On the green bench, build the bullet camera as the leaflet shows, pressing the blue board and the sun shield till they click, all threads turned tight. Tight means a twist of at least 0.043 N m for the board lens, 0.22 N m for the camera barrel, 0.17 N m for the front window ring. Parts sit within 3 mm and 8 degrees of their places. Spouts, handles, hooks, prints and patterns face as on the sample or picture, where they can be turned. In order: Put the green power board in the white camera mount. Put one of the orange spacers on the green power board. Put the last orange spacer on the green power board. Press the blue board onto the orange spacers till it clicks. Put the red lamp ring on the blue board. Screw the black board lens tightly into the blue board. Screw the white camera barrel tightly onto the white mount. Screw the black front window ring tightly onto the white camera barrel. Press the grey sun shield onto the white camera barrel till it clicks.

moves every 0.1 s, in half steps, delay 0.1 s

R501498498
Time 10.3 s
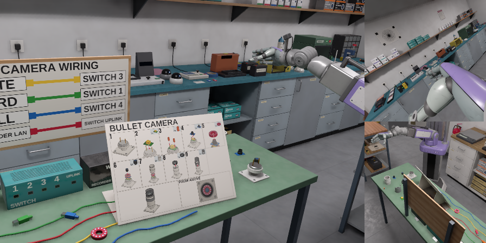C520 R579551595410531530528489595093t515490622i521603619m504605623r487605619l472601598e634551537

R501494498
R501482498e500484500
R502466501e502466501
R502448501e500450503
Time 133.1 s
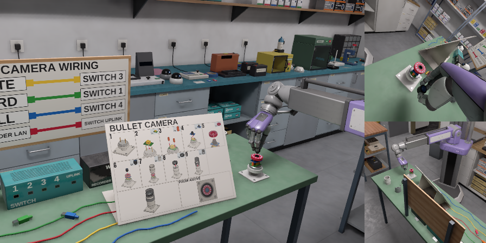C520 R583627538500600501433501426014t515533622i524563623m506561623r492528564l483531557e611577539

R486464425497444500500
R488484437498454499500
R493502459498468499500
R495508475498482499500
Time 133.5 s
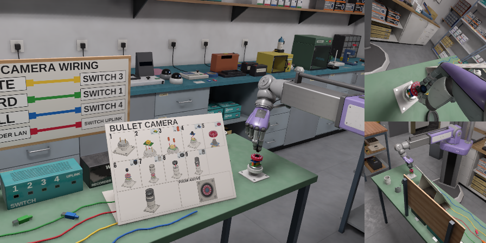C520 R581621525500600501462501408014t515533622i524563623m506560623r492528564l483531557e601570531

R498506490498492499500
R500502497
hold
hold
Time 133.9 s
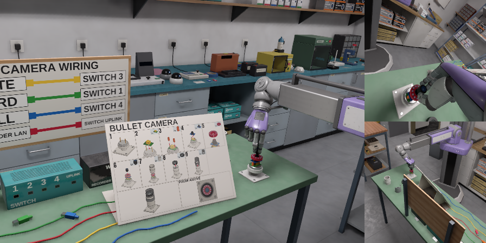C520 R580623523500600500467500406014t515533622i524563623m506560623r492528564l483531557e598571529

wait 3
R501502498497500500500
R501504498494500500500
hold
R502500501
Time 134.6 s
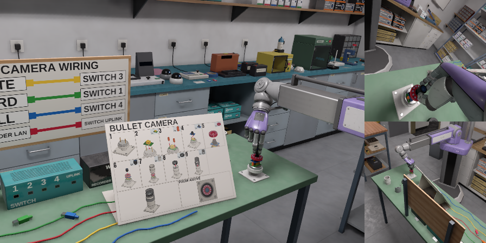C520 R580623523500600498467498406014t515533622i524563623m506560623r492528564l483531557e598572530

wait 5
R501500498
hold
R501500498t500511497
R501500498
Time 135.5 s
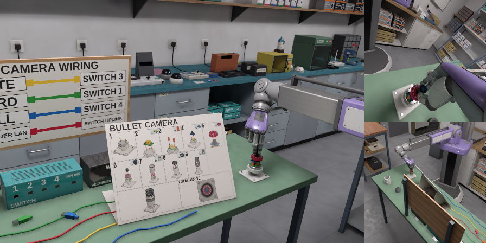C520 R580624523500600498467498406014t515533622i524563623m506560623r492528564l483531557e598573530

R501502498500506500500
R503504500500514500500
R503502500500524500500
R503502500500534500500
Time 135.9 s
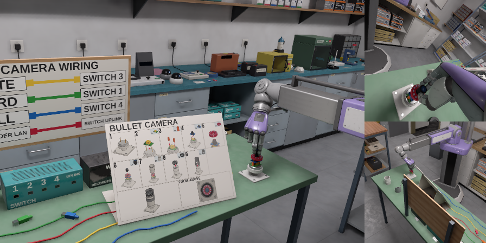C520 R580624523500600497464498407014t515532622i524562623m506560623r492528564l483531557e599573530

R501500498500540500500
R501500498500542500500
R501500498500534500500
R503500500500526500500
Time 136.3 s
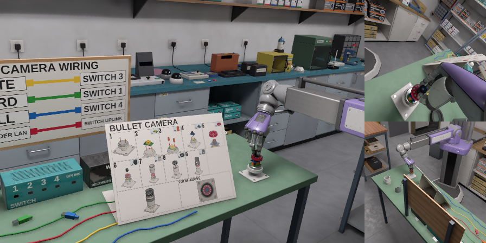C520 R580625523500600497442498419014t515532622i524562623m506560623r492528564l483531557e605574527

hold
hold
R501498498502500501500
hold
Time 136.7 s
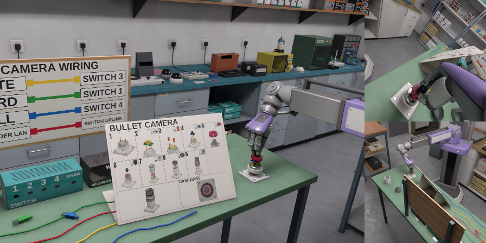C520 R580625523500600497433498426014t515532622i524562623m506560623r492528564l483531557e608574526

hold
hold
Rt501512496m501494498
hold
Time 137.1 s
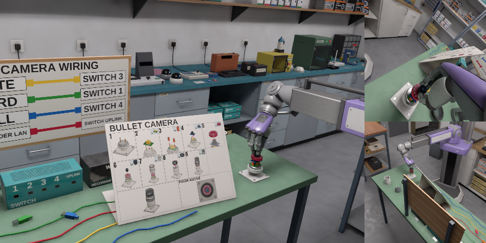C520 R580625523499600498433498426014t515532622i524562623m506561623r492528564l483531557e608574525

hold
R500502500
R501506498
R501506498
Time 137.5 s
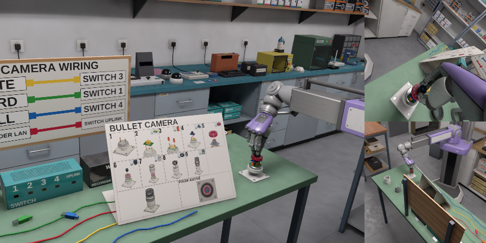C520 R580625523499600498433498426014t514533622i524562623m507561623r492528564l483531557e608574525

hold
Rt503512496
hold
hold
R501504498500520500500
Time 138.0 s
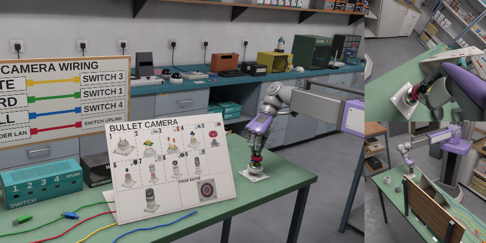C520 R580625523499600498433498426014t515533622i524562623m507561623r492528564l483531557e608574525

R501504498498544499500
R503504500500578497500
R503504500500602497500
R503504497501620498500
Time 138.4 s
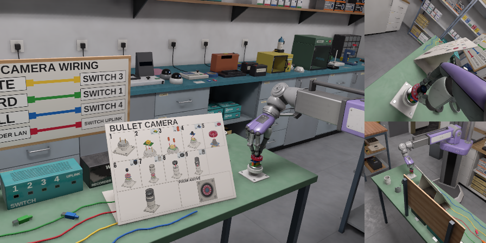C520 R580625523500600498417498445014t515533622i524562623m507561623r492528564l483531557e613574521

R503504497501624498500
R503504497501624498500
R501504498501622498500
R501502498501620498500
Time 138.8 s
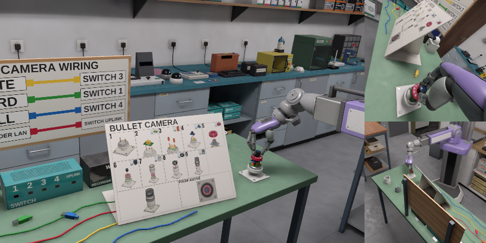C520 R580625523500600498402500521014t515532622i524562623m507561623r492528564l483531557e620573501

R501502498503618497500
R500502497503616497500
R500502497503618497500
R500502497501618498500
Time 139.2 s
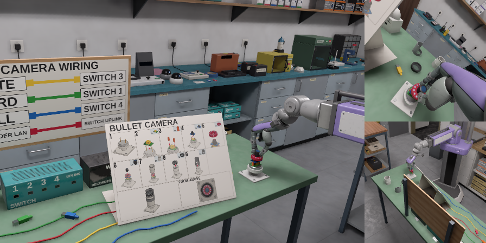C520 R581625523500600498445502584014t515532622i524562623m507561623r492528564l483531557e614573483

R498502499503622497500
R500502500503624497500
R500502500503626497500
R500502500501624498500
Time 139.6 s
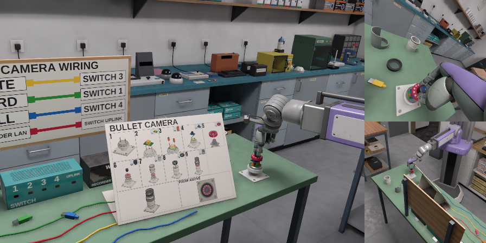C520 R581626523499600498520502598014t515532622i524562623m507561623r492528564l483531557e597573478

R499502502500622497500
R499502502500624497500
R499502502500622497500
R499500502500606497500
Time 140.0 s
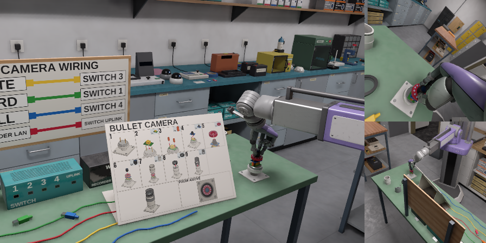C520 R580626523499600500585501553014t515532622i524562623m507560623r492528564l483531557e578573488

R500500503498582499500
R502500501498548499500
R502500501498522499500
hold
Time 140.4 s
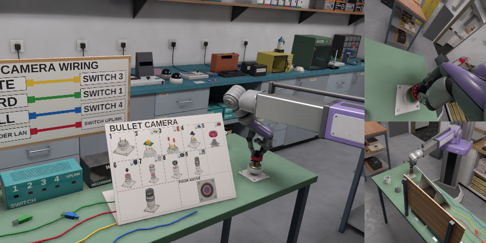C520 R580625523500600500600500499014t515532622i524562623m507561623r492528564l483531557e571574502

R502500501500502500500
Rt503512496i499494498
hold
Rt502507498i499496499m499496498
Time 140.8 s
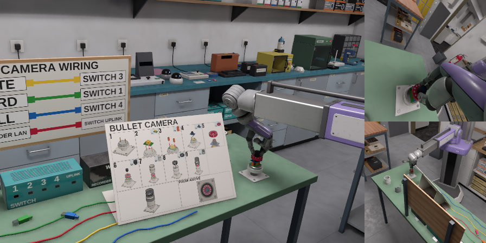C520 R580625523500600500600500496014t515532622i524562623m507561623r492528564l483531557e570574502

Rt500501500i500499500m500499500r500500499
R502500501500498500500t500499500i500501500m500501500r500500501
R502502501500496500500i500501500r499500500
R502502501500494500500t500499500i500501500m500501500r500500499
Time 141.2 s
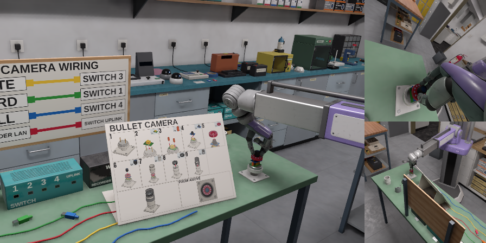C520 R580625523500600500600500497016t515531622i524563623m507561623r492528565l483531557e570574502

R502500501500490500500i500501500m500502500r500500499
R503500500500482500500t500496500i500504500m501505500
R503500500499466502500t500496500m500508500r500501504l500500502
R503498500499444502500t500498500m500505500r500501506l500500509
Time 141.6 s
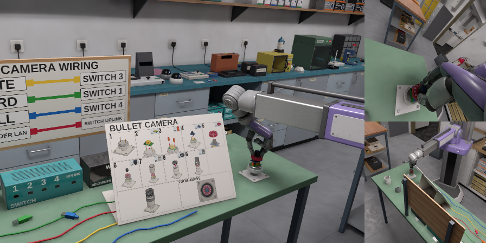C520 R580626523500600500600500503020t515529622i524565623m507564623r492528565l483531557e570574501

R503498500502414501500l500500506
R503498500502392501500m500499500r499502508l499501508
R503498497502378501500l500501506
R503496500502376501500l500501506
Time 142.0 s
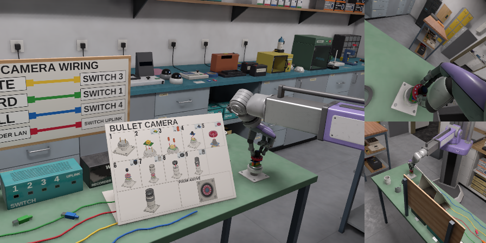C520 R580626523500600499586501552026t515527622i524568623m507569623r492530573l482531564e577574489

R503498500502374501500r500501502
R503498500502374501500
R501498498502374501500l500501502
R503496500502376501500
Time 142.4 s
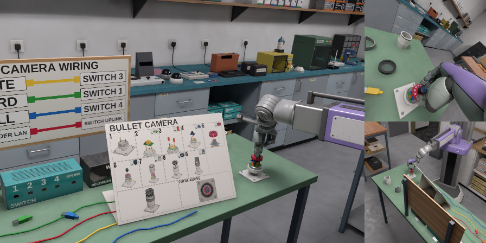C520 R580626523501600499520501598025t515527622i524568623m507568623r492532578l482532569e596573478

R502496501500378503500
R503496503502380504500
R502496504500382506500
R502498504499380504500
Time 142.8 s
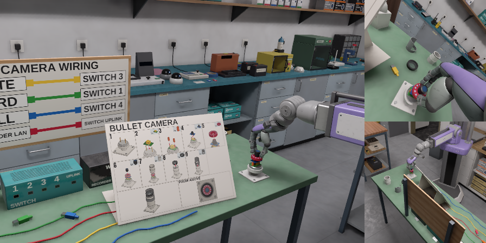C520 R580626523502600499444502583025t515527622i524568623m507568623r492532578l482532570e613573482

R499496502497378503500
R499496502499376502500
R499496502500374503500
R499496502497374503500
